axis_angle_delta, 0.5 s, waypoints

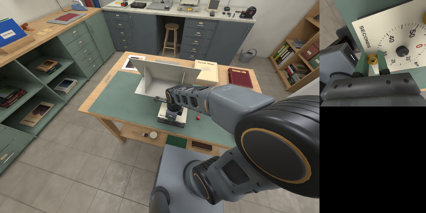R 312 190 100, 0 0 -100, 100 -10 0, 25. Camera 9 184 630, 55 14 -83, 25 -97 0

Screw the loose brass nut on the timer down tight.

position: -0.1 0.0 0.0; rotation: 0.00 -0.01 -1.00 60.1; gripper: 2.1
